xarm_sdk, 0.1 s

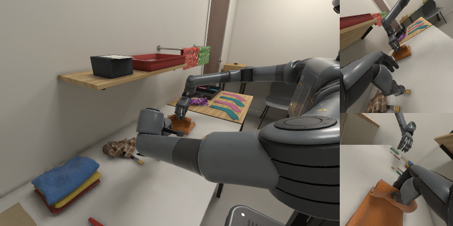R 629 -75 878, -1 28 -96, -4 96 28, 4, tips 15 29 123, 24 50 125, 6 50 126, -13 49 121. L 549 239 940, 10 -24 -97, -36 90 -26, 54, tips 16 -12 123, 27 -82 124, 6 -82 124, -16 -82 121. Base. Camera 263 689 1317, 46 -77 -43, -85 -52 2
right.set_servo_cartesian([629.1, -74.6, 878.0, 163.9, 0.1, -177.3])
right.set_gripper_position(35)
right.move_thumb(15.2, 29.4, 122.9)
right.move_index(23.7, 49.5, 124.6)
right.move_middle(5.6, 50.2, 126.0)
right.move_ring(-12.7, 48.7, 121.1)
left.set_servo_cartesian([548.9, 239.2, 940.5, -165.1, 0.1, -158.4])
left.set_gripper_position(478)
left.move_thumb(16.3, -11.8, 123.3)
left.move_index(26.8, -82.4, 124.4)
left.move_middle(5.6, -82.0, 124.4)
left.move_ring(-15.8, -82.3, 120.8)
base.move(0.0, 0.0, 0.0)

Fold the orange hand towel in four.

right.set_servo_cartesian([630.2, -96.2, 869.7, 160.0, -0.3, -177.8])
right.set_gripper_position(4)
right.move_thumb(22.0, 70.7, 103.1)
right.move_index(21.6, 24.2, 111.1)
right.move_middle(5.6, 35.5, 117.3)
right.move_ring(-12.7, 48.3, 121.3)
left.set_servo_cartesian([549.0, 239.1, 940.1, -165.1, 0.1, -158.4])
left.set_gripper_position(483)
left.move_thumb(16.2, -11.6, 123.3)
left.move_index(26.8, -83.3, 124.4)
left.move_middle(5.6, -82.1, 124.4)
left.move_ring(-16.2, -82.5, 120.6)
base.move(0.2, 0.0, 0.0)
